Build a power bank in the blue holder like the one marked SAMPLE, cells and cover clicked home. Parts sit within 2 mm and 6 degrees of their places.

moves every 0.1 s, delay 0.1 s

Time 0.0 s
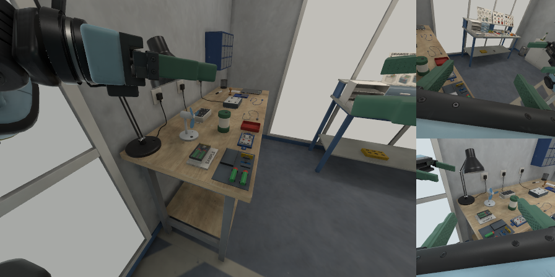C533 R550509296441519578574475562110e630559239 L495508314586518548549498413110e384541297

hold
B501499503
B502496512
B504491525
B506487537
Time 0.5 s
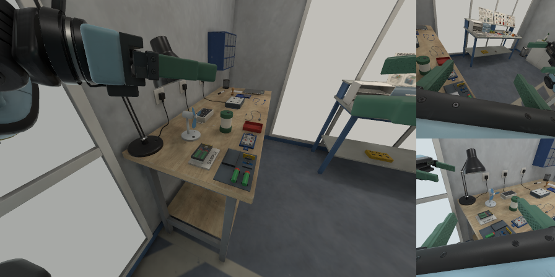C533 R550509295441519578574475562110e630559238 L495508314586518548549498413110e385541298

B508483548
B509481557
B511478564
B512476570
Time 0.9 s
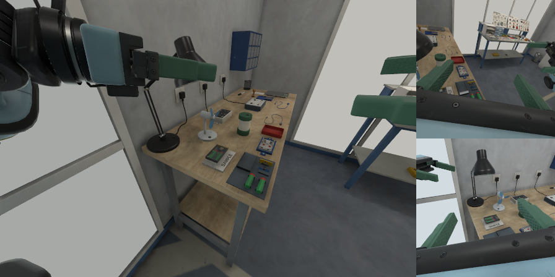C533 R550509296441519578574475562110e630559235 L495508314586518548549498413110e385541299

B513475574
B513475575
B513475575
B512476572
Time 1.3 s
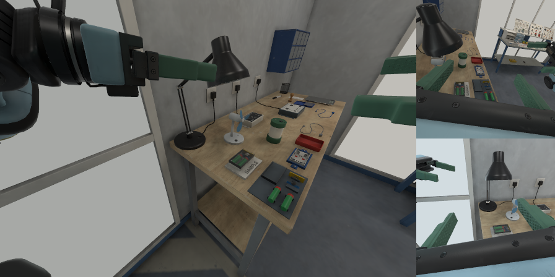C533 R550509296441519578574475562110e629559235 L495508314586518548549498413110e385541300

B511477567
B510479561
B509482553
B507486543
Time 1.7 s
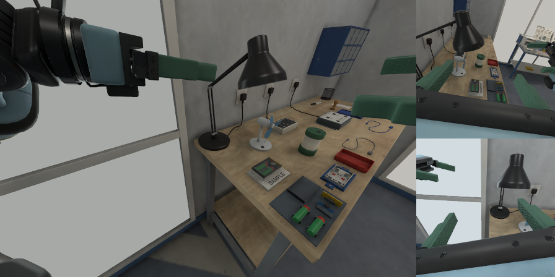C533 R550509296440519578574475562110e629559236 L495508314586518548549498413110e385541299

B505489531
B503493520
hold
hold
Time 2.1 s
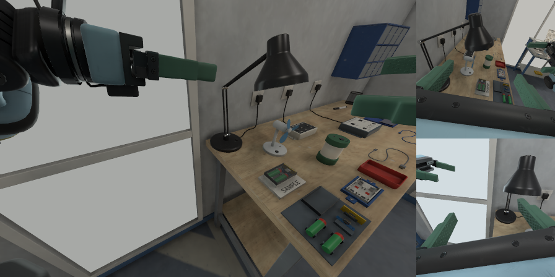C533 R550509296441519578574475562110e630559239 L495508314586518548549498413110e384541297

hold
hold
hold
R504504502498503501460
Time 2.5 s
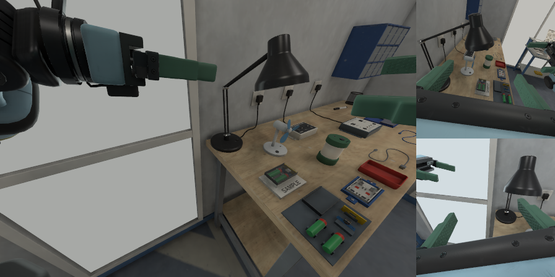C533 R550509295441519578574475562110e630559239 L495508314586518548549498413110e384541297

R507508505495507502460
R509512507493510502460
R512514508493512503460
R514516508492514504460
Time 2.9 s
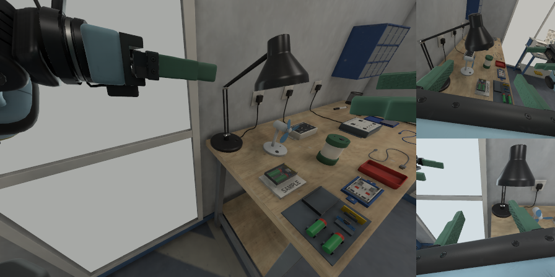C533 R553513298449523583582482555073e631558238 L495508314586518548549498413110e384541297

R514519508490515504500
R514519508489515504500
R514520508490515504500
R515521507490515504500
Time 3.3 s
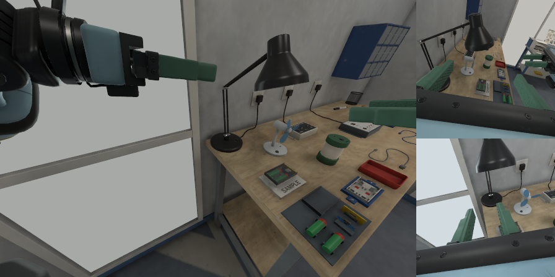C533 R559521302467533588593495537040e631557237 L495508314586518548549498413110e384541297

R515522506490516504500
R514522505490516503500
R513522505489515503500
R513523504489515504500
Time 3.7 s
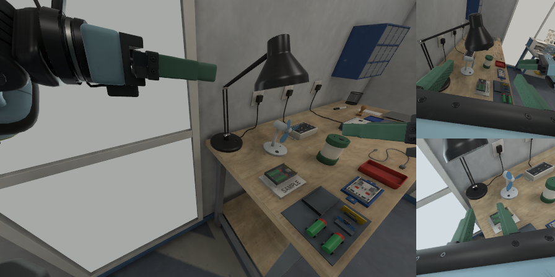C533 R566531304486546588599504514040e630556239 L495508314586518548549498413110e384541297

R513524503490515504500
R512524502490515504500e498497504
R512524502490515504500e501489499
R512524501490516504500e504485496
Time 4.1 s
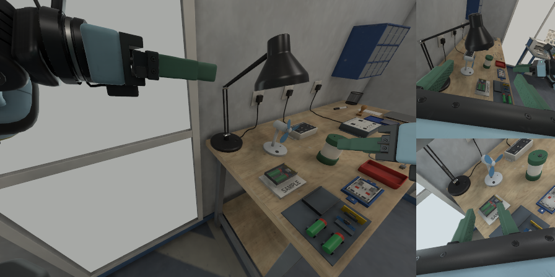C533 R571542305503559581599511489040e629555241 L495508314586518548549498413110e384541297

R512526500490515504500e503484495
R512527499490515504500e503485495
R512527499490515504500e501485497
R511527498489515504500e501488499
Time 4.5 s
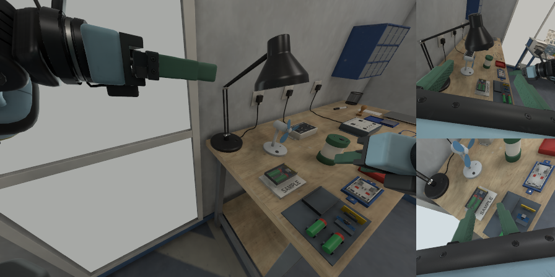C533 R577553306517571569592513464040e631549239 L495508314586518548549498413110e384541297

R511527497489515504500e500490500
R511528496490515504500e501490498
R511529495490515504500e501491498
R510530494490515504500e500499501
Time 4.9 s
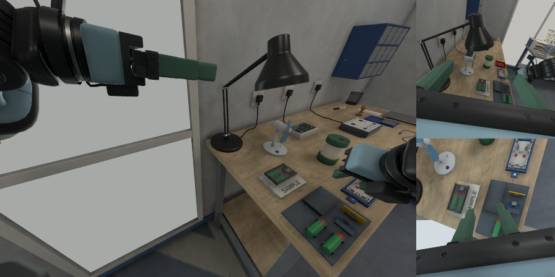C533 R582566304526582551581511442040e631544238 L495508314586518548549498413110e384541297

R509531494490515504500e499499502
R509531494490515504500e499500502
R511532493490514504500e500504500
R515537494491512503500e503512496
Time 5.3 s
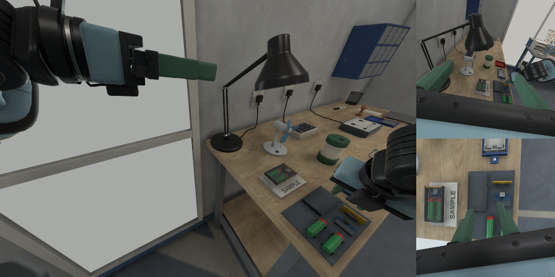C533 R586579301531590532564505424040e631543239 L495508314586518548549498413110e384541297

R519538496494509502500
R517531498497505501500
R513519500
R507509500500500500500
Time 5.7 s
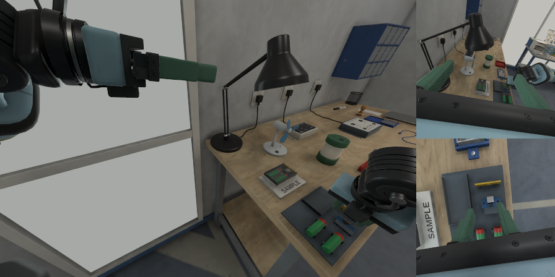C533 R593594300531593521555500416040e632549236 L495508314586518548549498413110e384541297

hold
hold
hold
R504504501497502504484
R509508502494504509500
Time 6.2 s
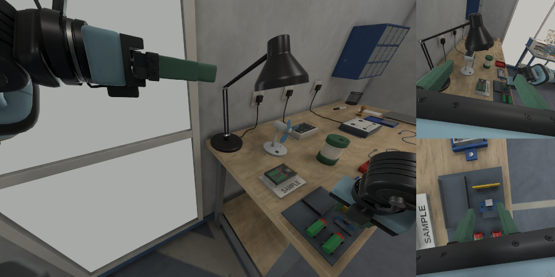C533 R595596300531593521555500417040e633550235 L495508314586518548549498413110e384541297

R512511503494504511500
R511512502494504510500
R506512501496503507500
R502510500
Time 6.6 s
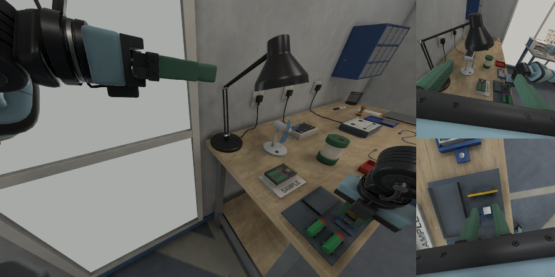C533 R599600301518598510550500413024e634552233 L495508314586518548549498413110e384541297

R501506500
hold
R500500500
R500500500500500500476
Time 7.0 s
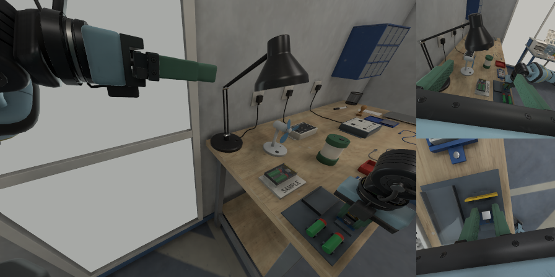C533 R600603301516598509549500413024e634553232 L495508314586518548549498413110e384541297

hold
hold
hold
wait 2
R500492500
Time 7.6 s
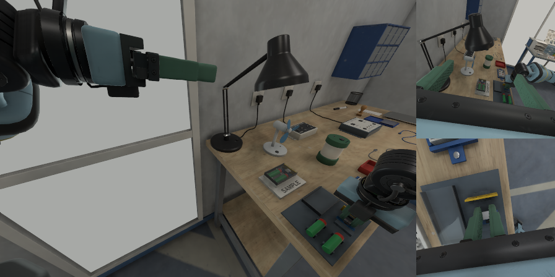C533 R600603301516598509549500413013e634553232 L495508314586518548549498413110e384541297

R500484500
R504475503500500499500
R510470507501500498500
R522477516502500495500
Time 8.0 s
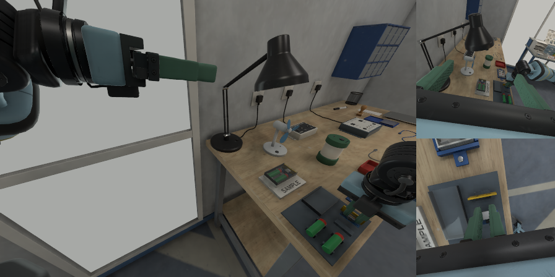C533 R600596301517598509549500413013e634551232 L495508314586518548549498413110e384541297

R534488524504501492500
R541495529505501491500e498494505
R544498530506500490500
R544499530506500490500
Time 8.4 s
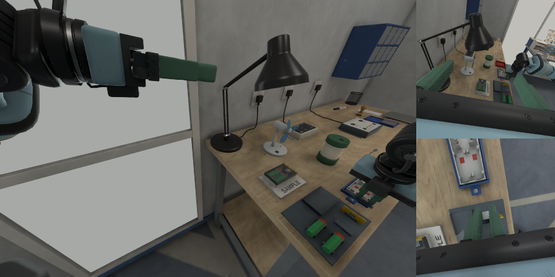C533 R614589311526596514548499412013e633548234 L495508314586518548549498413110e384541297

R544498530506501490500
R543499530506501490500
R542501529506500490500
R535508525505500491500
